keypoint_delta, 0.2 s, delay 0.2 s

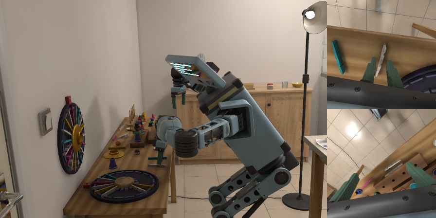R 79 464 2104, 1 100 0, -52 0 -85, 110. L -49 643 1608, -17 99 3, -16 1 -99, 24. Base. Camera 678, -1 23 97, 100 5 0

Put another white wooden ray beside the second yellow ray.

R500500500 L497520501500500499500500499 B500500500
